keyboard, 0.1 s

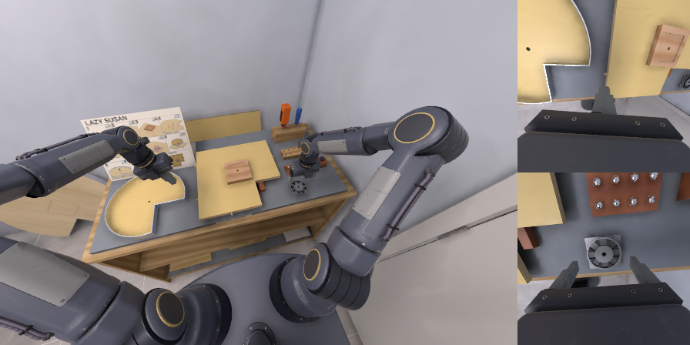R 193 645 457, 0 100 0, 97 0 25, 96. L -329 539 381, 26 96 6, 93 -26 25, 0. Base. Head -14 52. Camera 739, 0 79 62, 100 0 0

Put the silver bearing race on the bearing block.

R> f9
